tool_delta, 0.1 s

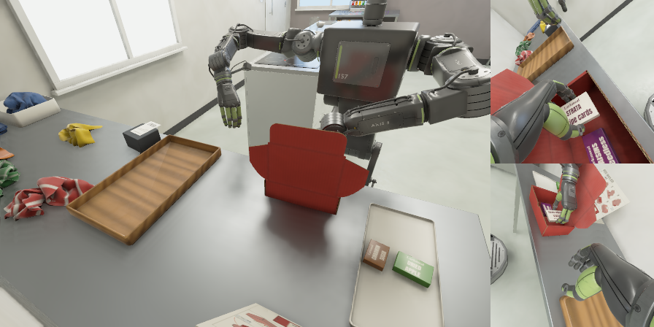R -64 428 843, 0 100 2, 29 2 -96, 40, tips 15 19 124, 21 74 126, 4 74 126, -13 74 122, -27 76 110. L 129 523 633, 1 100 1, 91 0 -41, 53, tips 15 -11 124, 24 -79 125, 6 -79 125, -10 -43 56, -22 -42 51. Base. Camera 1450, -3 60 80, 100 6 0

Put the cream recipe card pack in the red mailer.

R501500499500500500499t500500500i500499500r500500500l500500500 L499500532500499500485t500485498i499508499m500507498r500500500l500500500 B500500500
